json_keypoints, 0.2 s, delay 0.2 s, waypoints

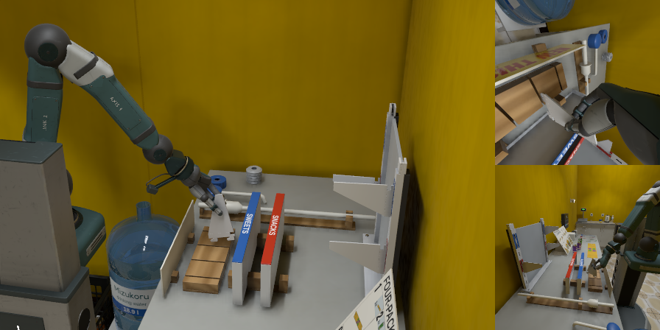R 229 -384 142, -29 -72 -63, 93 -7 -35, 0, tips 18 35 126, 20 47 119, 5 45 113. Base. Camera -1116 -729 965, 88 18 -45, 20 -98 0
{"arm": {"points": [264.4, -298.3, 217.9, 219.9, -383.4, 145.3, 238.6, -384.9, 138.3], "thumb": [17.7, 34.8, 125.9], "index": [20.2, 47.1, 118.7], "middle": [5.0, 44.8, 113.4]}, "base": [0.0, 0.0, 0.000]}

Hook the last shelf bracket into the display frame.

{"arm": {"points": [261.1, -296.8, 286.2, 219.7, -389.2, 221.1, 238.9, -390.8, 214.4], "thumb": [17.0, 62.6, 115.3], "index": [19.8, 35.6, 111.8], "middle": [4.9, 33.8, 104.8]}, "base": [0.1, 0.0, 0.000]}
